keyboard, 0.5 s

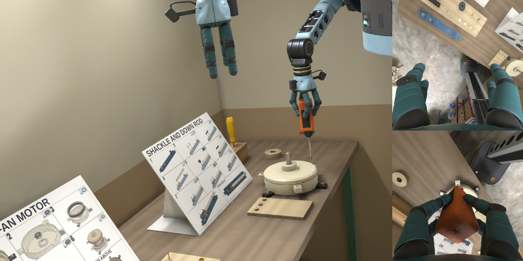R 313 439 1580, -1 100 0, 41 0 -91, 19, tips 19 -18 129, 19 17 130, -19 17 129, -19 -18 130. L 27 139 947, 0 100 0, -3 0 100, 112, tips 19 66 131, 19 -66 131, -19 -66 131, -19 66 131. Base. Camera 677, -4 27 96, 99 16 0

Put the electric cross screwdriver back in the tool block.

R> a74 r30 w43 e2 x15 L> a1
